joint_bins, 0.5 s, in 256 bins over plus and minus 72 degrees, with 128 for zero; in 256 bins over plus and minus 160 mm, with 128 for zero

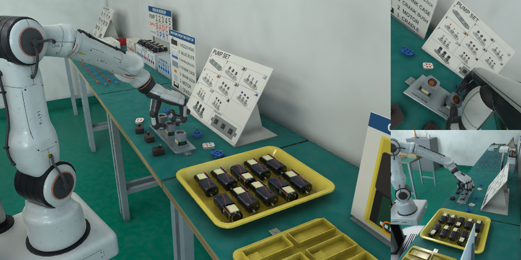R joints -23 -5 122 -52 45 53, 560 128 44, 2 -3 -100, 96 -27 3, 20, tips 24 37 154, 24 95 156, 9 61 105, -14 57 93, -30 57 83. Torso joints 308. Base. Camera -145 -846 585, 59 69 -42, 76 -65 -2

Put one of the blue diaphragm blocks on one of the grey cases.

132 134 113 127 145 126 40 128 127 128 128 130 128 128 128 128 128 128 128 128 127 129 128 128 128 128
